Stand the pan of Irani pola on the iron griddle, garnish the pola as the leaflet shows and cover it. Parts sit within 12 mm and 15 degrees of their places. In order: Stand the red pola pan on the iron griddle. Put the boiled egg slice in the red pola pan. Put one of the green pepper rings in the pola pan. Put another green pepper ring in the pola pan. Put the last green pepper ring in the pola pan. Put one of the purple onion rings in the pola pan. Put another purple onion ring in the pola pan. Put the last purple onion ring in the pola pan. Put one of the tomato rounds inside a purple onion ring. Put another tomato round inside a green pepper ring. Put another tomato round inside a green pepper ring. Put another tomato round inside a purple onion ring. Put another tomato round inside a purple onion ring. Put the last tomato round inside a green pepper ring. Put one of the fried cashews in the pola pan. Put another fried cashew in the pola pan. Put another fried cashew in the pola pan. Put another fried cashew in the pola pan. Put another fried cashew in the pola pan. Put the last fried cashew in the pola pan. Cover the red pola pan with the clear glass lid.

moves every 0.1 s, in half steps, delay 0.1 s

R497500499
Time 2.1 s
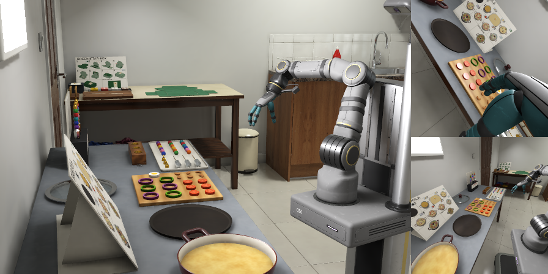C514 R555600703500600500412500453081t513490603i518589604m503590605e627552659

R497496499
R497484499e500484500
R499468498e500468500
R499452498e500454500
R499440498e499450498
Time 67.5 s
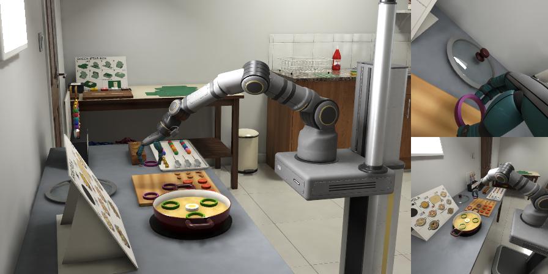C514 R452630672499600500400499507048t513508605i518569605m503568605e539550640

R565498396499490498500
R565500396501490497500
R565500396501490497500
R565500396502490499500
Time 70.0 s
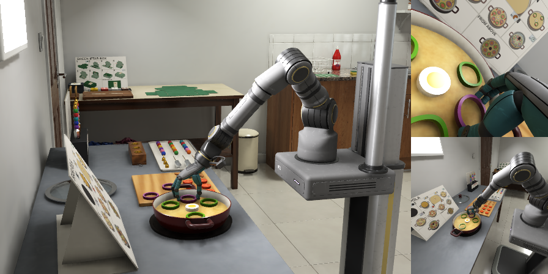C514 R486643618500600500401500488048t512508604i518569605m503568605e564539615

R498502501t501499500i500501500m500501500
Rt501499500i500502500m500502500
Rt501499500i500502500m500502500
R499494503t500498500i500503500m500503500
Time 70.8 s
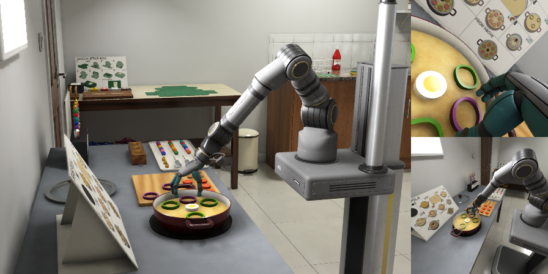C514 R485636619500600500401500490062t513501605i518576606m503576605e565531625

R461458610501518502500
R458482620500518500500
R457494623500518500500
R456500624500518500500
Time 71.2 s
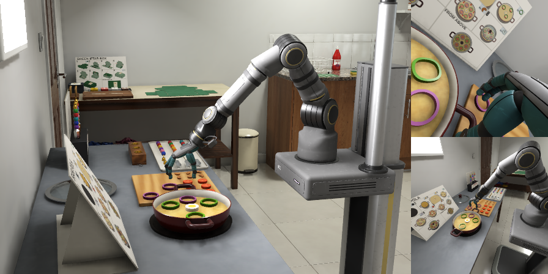C514 R479629638500600500400500500063t513501604i518577606m503577605e561530632

R457510623500518500500
R459524618500518500500
R464550603500518500500
R471574583500518500500
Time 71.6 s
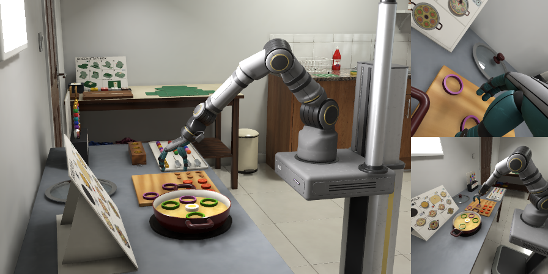C514 R471632660500600500401500512063t513501604i518577606m503577605e551536636

R481582552501516502500
R491572528501512502500e459546509
R496544509501508502500e479528503
hold
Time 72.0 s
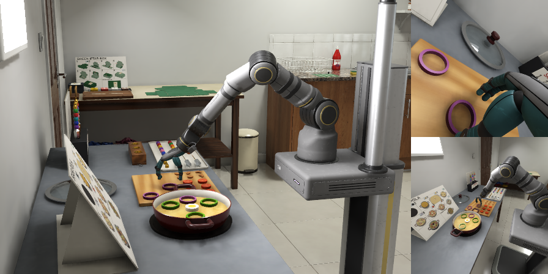C514 R468646669500600500402500521063t513501604i518577606m503577605e543544639

hold
R500500500
hold
R500502500t500503500i500498500m500497500
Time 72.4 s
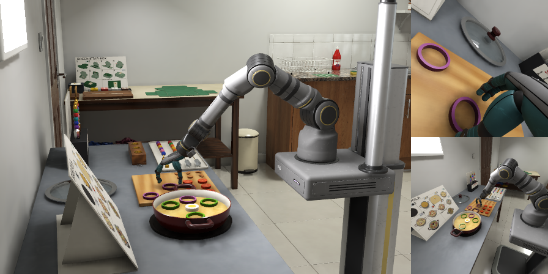C514 R468647669500600500402500522063t513501604i518577606m503577605e543545639

R500514500t500505500i500496500m500495500
R502526499499500498500t500505500i500496500
R500524500t500505500i500496500m500495500
Rt500505500i500496500m500495500
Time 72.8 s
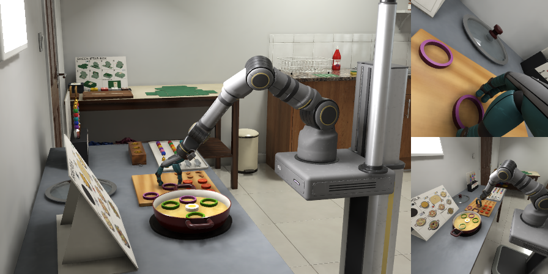C514 R468650669500600500402500522054t513506604i518573606m503572605e541547638

Rt500505500i500496500m500495500
R500500500t500499500i500496500m500495500
Rt500503500i500499500m500499500
Rt500508500i500497500m500499500
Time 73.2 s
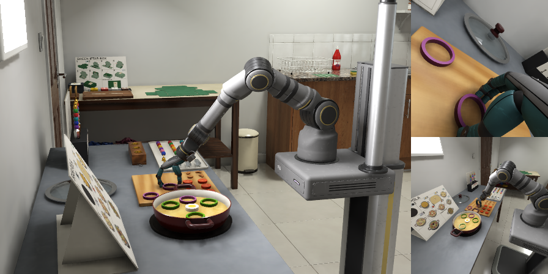C514 R468651669500600500402500522050t513507605i518570606m503569605e541548638

Rt500514499i500495499m500498499
R500496500
R500472500i500493499m500495499
R500444500
R500426500t501511499e534444527
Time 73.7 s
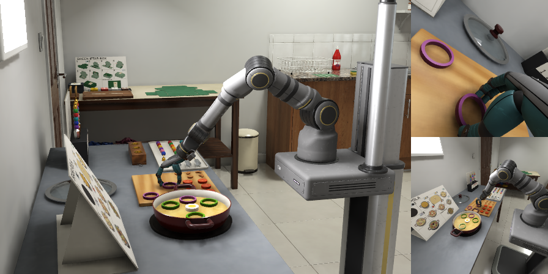C514 R468646668500600500402500522048t513509604i518570605m503569605e543544640

R501420502e535452510
R501420502
R501426502
R500450500
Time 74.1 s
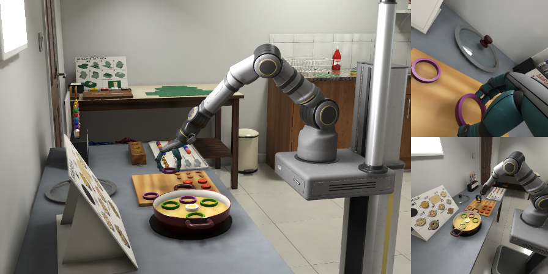C514 R468634669500600500402500522048t513509604i518570605m503569605e548537641

hold
hold
hold
R498500501
R483496487501500506500
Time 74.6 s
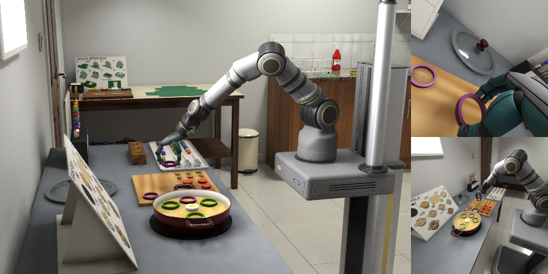C514 R468629668500600500402500522048t513509604i518570605m503569605e551536638

R454490455504500519500
R425482416505502529500
R417476395504506532500e494508497
R435478401503510526500e495508499
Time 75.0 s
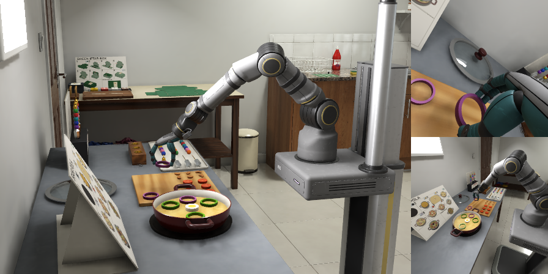C514 R459627659488599502403488522048t513509604i518570605m503569605e550537637

R462482434500510516500
R484490468
hold
hold
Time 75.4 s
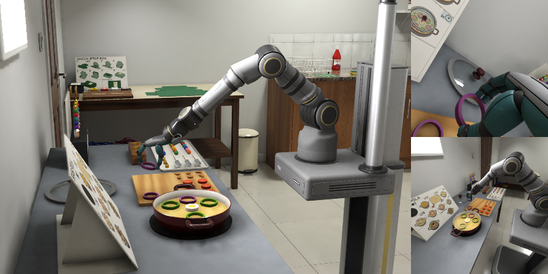C514 R452625648479598504406479527048t513509604i518570605m503569605e550537637

hold
R500498500
R495496487501502502500
R484494452499508507500
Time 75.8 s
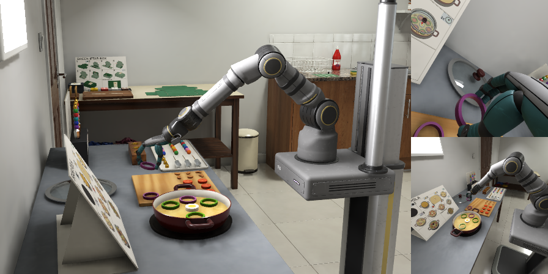C514 R451624647479598504406479527048t513509604i518570605m503569605e550537637

R477492407498518513500
R481490382496522516500
R492494401495520512500
R499496445
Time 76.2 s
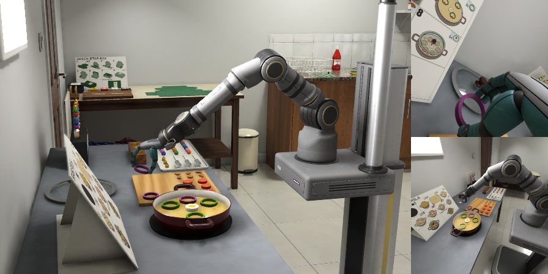C514 R448623630472596505412472538048t513509604i518570605m503569605e549541630

R500498484
hold
hold
R500500500
R501500493500502500500
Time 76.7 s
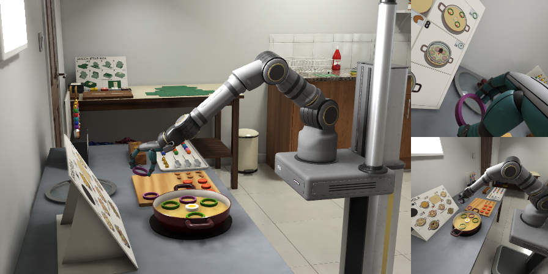C514 R448623627471596505413472540048t513509604i518570605m503569605e549542629

R503500473500506496500
R515502441498514488500e489510504
R534510410495524480500e485520495
R563518381491532473500e490528478
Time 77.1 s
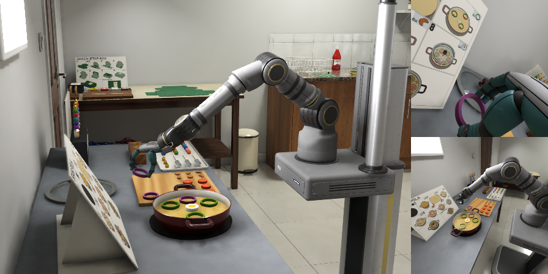C514 R450623621475597505414476545048t513509604i518570605m503569605e548543629

R595524363489536469500e499530462
R622526362488534467500e510524457
R620522383490528474500e515514462
R588512424492518482500
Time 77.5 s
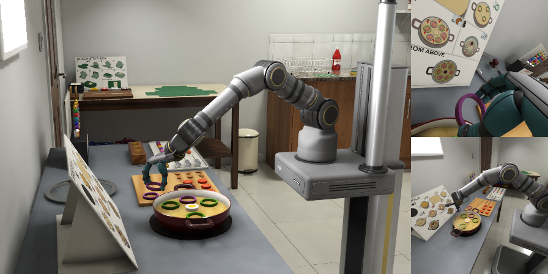C514 R467628596494600502423494564048t513509604i518570605m503569605e549548622

R543504466
hold
hold
R499500503
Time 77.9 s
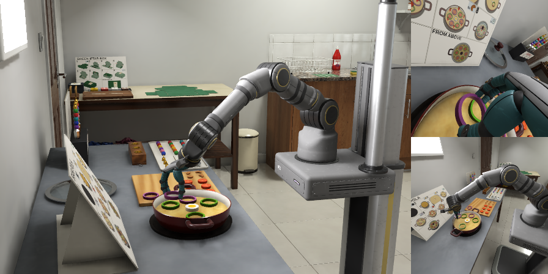C514 R476629589500600500427500568048t513509604i518570605m503569605e550548621

hold
R499512503
R499536503
R499560503502498499500
R499572503
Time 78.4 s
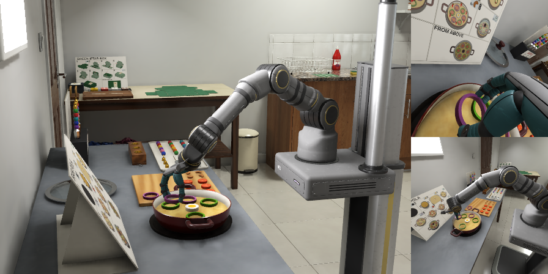C514 R476634590500600500426500568048t513509604i518570605m503569605e549550620

R499562503
R499536503
Ri499493500m501495499
R500502500498500501500
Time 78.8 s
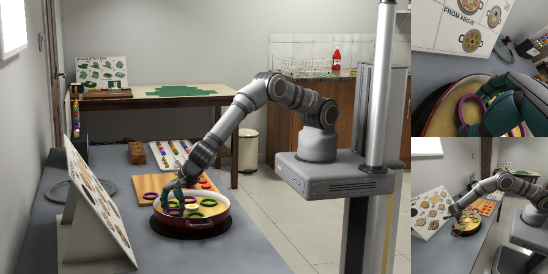C514 R476643590501600501426500567048t513509604i518570605m503569605e548555618

hold
hold
Rt500506500i499496500m500497500
R500500500t500501500i500499500m500499500
Rt500499500i500501500m500501500
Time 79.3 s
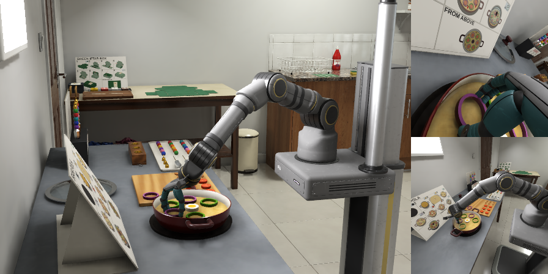C514 R476643589500600500426500567048t513509605i517570605m504569605e548555618

Rt500499500i500502500m500502500
Rt500498500i500503500m500503500
R499494503t500498500i500503500m500503500
R499468503500496500500t500494500i500506500m500506500
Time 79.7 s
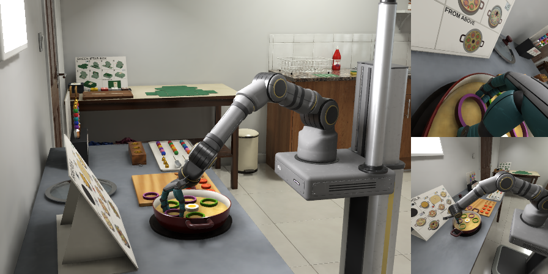C514 R476643589500600500426500567053t513506605i518572605m504572605e548555618

R496438509500492500500t500495500i500504500
R486426536500484500500
R473434570500476500500
R461458598500470500500
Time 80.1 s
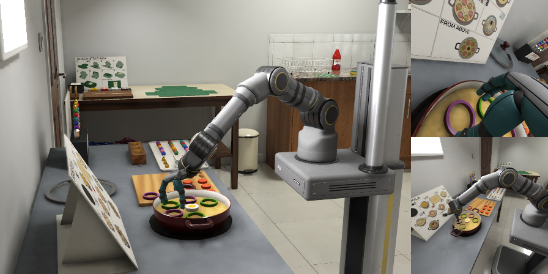C514 R474633593500600500422500562063t513502605i518577605m503577605e550546623

R455478611500468500500
R452492615500468500500
R453496616500468500500e489476570
R453498616500468500500
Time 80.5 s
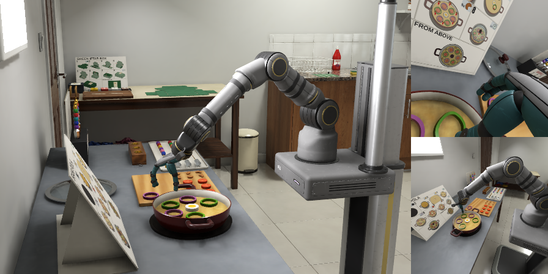C514 R468629610500600500412500548063t513501605i518577605m504577605e550540632

R453502616500468500500
R454512614498468501500
R456528608498468501500
R463554592498468501500
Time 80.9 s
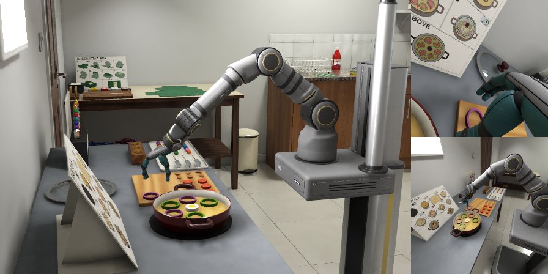C514 R458630633500600500403500526063t513501605i518577605m504577605e545539648

R470576572500470500500
R482578545500474500500
R491566524498480501500
R498540508
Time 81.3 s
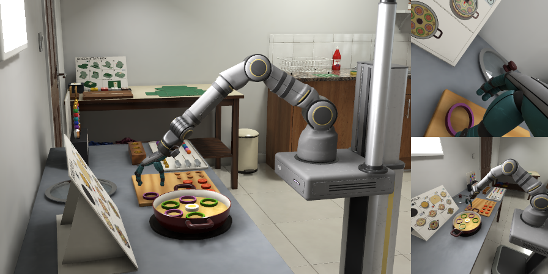C514 R453643645500600500400500508063t513501605i518577605m504577605e539547656

R499518503
hold
hold
hold
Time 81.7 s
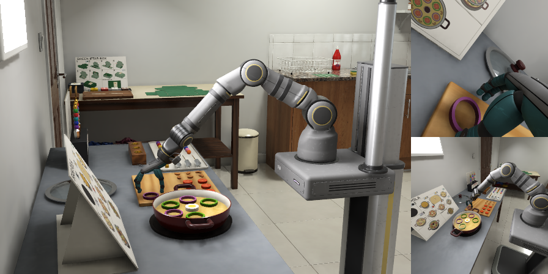C514 R453647646500600499400500505063t513501605i518577605m504577605e538549656

R500514500502500499500t500505500i500495500m500495500
R500526500
R499524498t500505500i500495500m500495500
Rt500505500i500495500m500495500
R500502500t500504500i500495500m500495500
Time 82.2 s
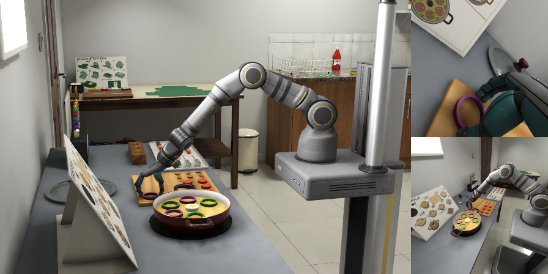C514 R453650645500600500400500505053t513506605i518572605m504572605e537551654

Rt500504500i500495500m500495500
Rt500502500i500499500m500499500
Rt500506500i500497500
Rt500511499i500495499m500498499
R500494500t500512499i500494499
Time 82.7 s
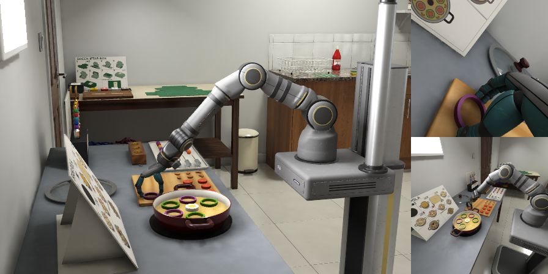C514 R453650645500600500400500505050t513507605i518569605m504570605e537551654

R502466499500498500500t500512499i500493499m500495499
R504432495500494500500i500492499
R518404483500492500500i500492500
R537398468500490500500t501511499
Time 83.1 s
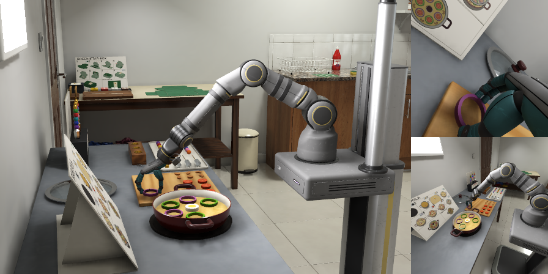C514 R454643645500600500400500503048t513509604i518569605m503569605e541545658

R559418446500490500500e557430495
R576446427500490500500e558436472
R588474416500490500500
R592490411499488498500
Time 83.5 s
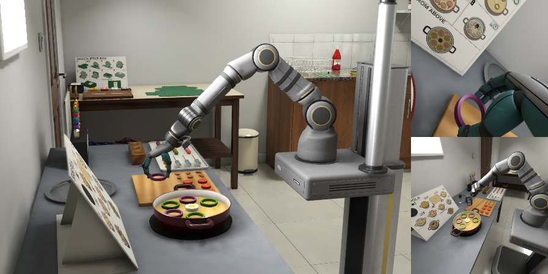C514 R464629635499600500400499497048t513509604i518569605m503569605e551533653

R596498411501488497500
R595500412501490497500
R595500412500490500500
R595502412500490500500
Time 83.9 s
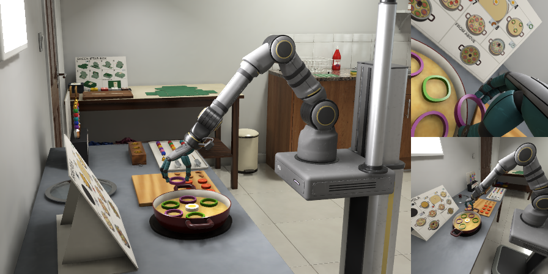C514 R481629618500600500401500490048t513509604i518569605m503569605e562527641

R595506412499488498500
R591512414499490498500e534490474
R581534424499490498500e514502471
R567556436500490500500
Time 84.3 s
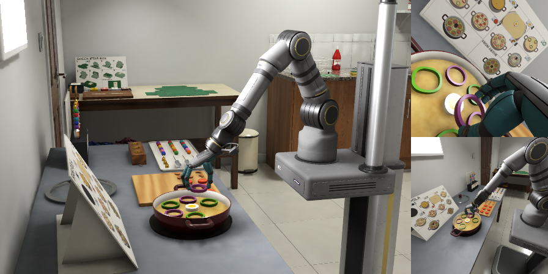C514 R496629604500600500401500484048t513509604i518569605m503569605e568525636

R543568462
R518564483500496500500
R503542498
hold
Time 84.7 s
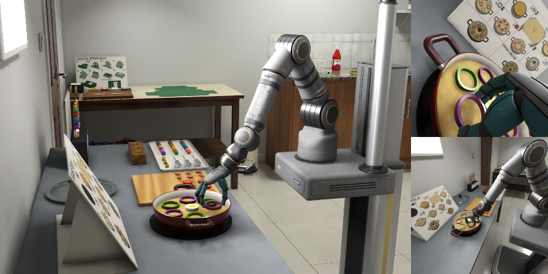C514 R505641595499600501402500479048t513509604i518569605m503569605e564529630

Rt502512499i499492499
hold
hold
R497502502t500506500i500496500m500498500
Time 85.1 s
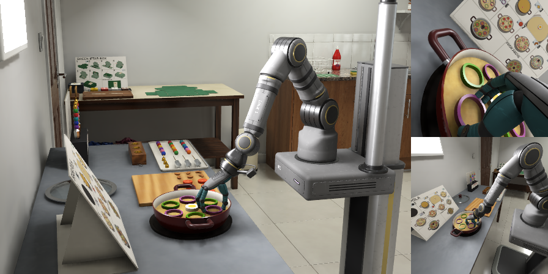C514 R505643595500600500402500479048t514509604i518568605m503569605e563530630

R497504502t499500500i501500500m500501500
Rt499499500i500501500
Rt499499500i500502500m500502500
Rt500498500i500502500m500502500
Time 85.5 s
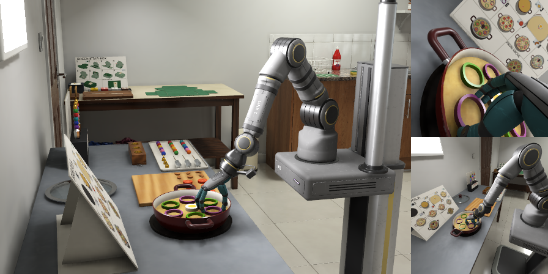C514 R505643595499600500402500479052t513506604i518571605m503571605e563530630

R499496503t500498500i500503500m500503500
R499476503t500494500i500506500m500506500
R499452503t500495500
R500428500t500497500
R500422500
